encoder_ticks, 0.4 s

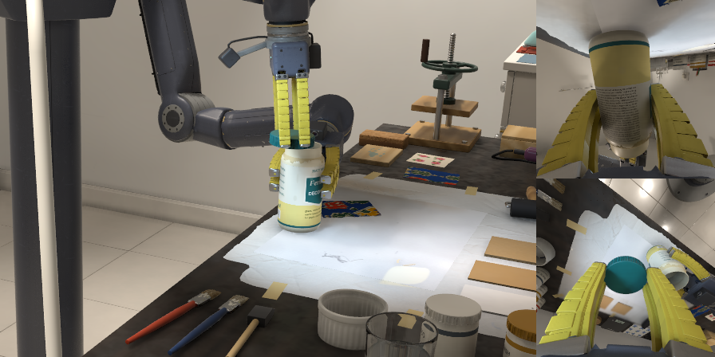R joints 87 4 -100 61 117 -88 -148, 709 49 191, 7 7 -100, -79 62 -1, 61. L joints 17 -2 17 88 -144 95 78, 648 133 85, 51 -82 -26, 85 53 0, 70. Camera 1652 -874 515, -70 65 -29, 67 74 5
3042,2092,907,2745,3385,1046,359,61,2240,2023,2239,3048,408,3131,2940,70

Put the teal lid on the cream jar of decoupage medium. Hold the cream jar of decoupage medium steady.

3040,2023,915,2790,3383,1034,294,47,2240,2023,2239,3048,408,3132,2940,53
